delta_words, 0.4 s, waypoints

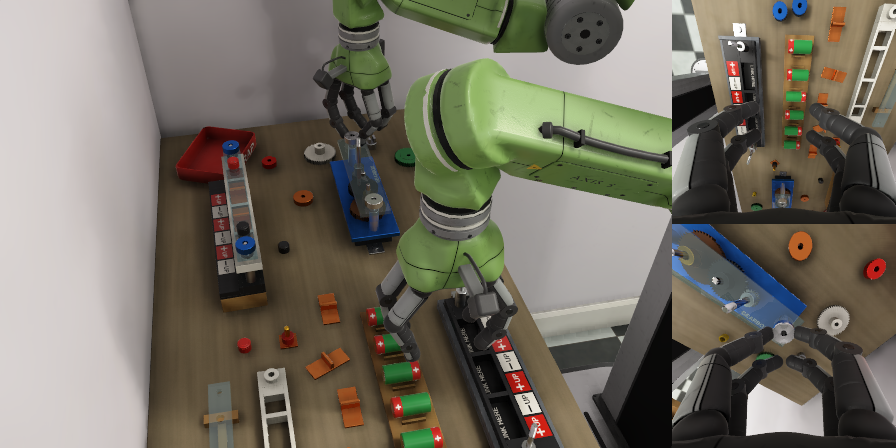R 20 594 909, 0 100 0, -75 0 66, 19, tips 18 -18 146, 18 18 146, -18 10 143, -18 -9 143. L 91 533 442, 1 100 0, -98 1 -18, 56, tips 18 36 147, 18 -36 147, -18 -36 147, -18 36 147. Base. Camera 683, -2 66 75, 100 3 0

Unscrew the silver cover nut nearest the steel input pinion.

R left 14 away 4 ccw 46 close 16t500512496i500481493m500491497r500509497 L right 0 open 1t500501500i500499500m500499500r500501500 B500500500
